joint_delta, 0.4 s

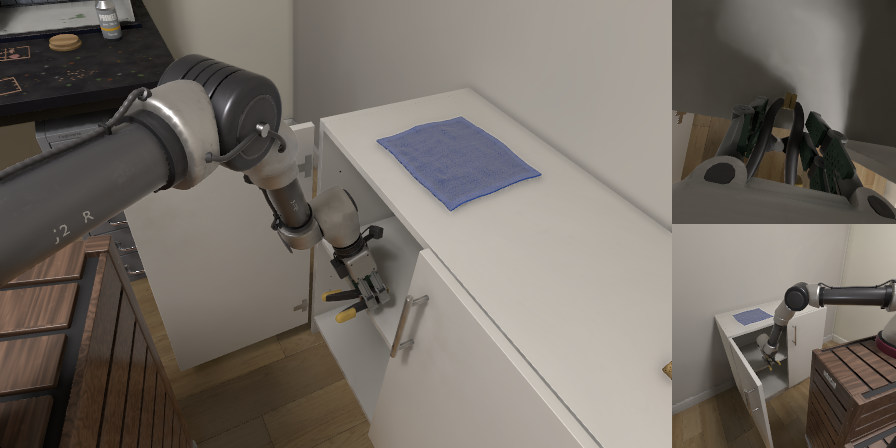R joints -49 86 71 -62 25 93, 814 364 498, 38 -13 -92, 19 -96 22, 51. Camera 559 -221 1303, 19 70 -69, 98 -21 6

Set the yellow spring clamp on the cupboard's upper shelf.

R532570340627425338490
